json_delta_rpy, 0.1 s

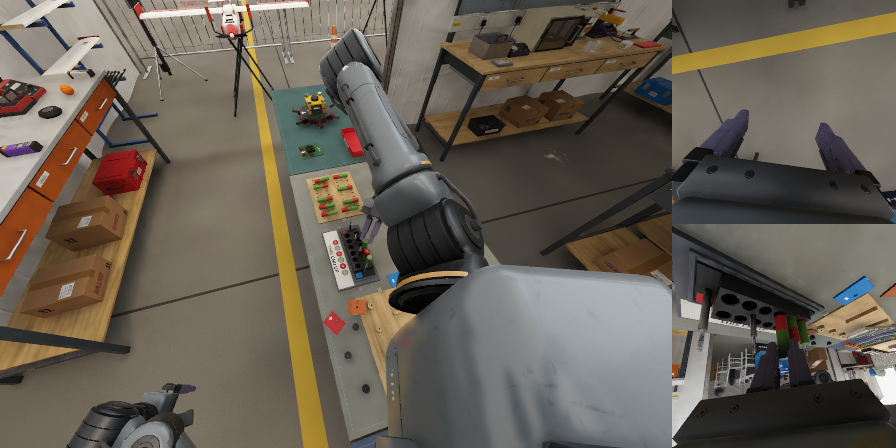R 97 -451 101, 29 65 -71, -91 41 0, 17. L 534 30 20, 0 0 -100, 0 100 0, 94. Base. Head -85 55. Camera 166 -72 717, 5 -57 -82, -100 -8 0

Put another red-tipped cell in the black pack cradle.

{"right": {"position": {"x": 0.9, "y": 0.3, "z": -2.3}, "rotation": {"roll": 0.0, "pitch": -0.5, "yaw": 0.0}, "grip": 0.00}}
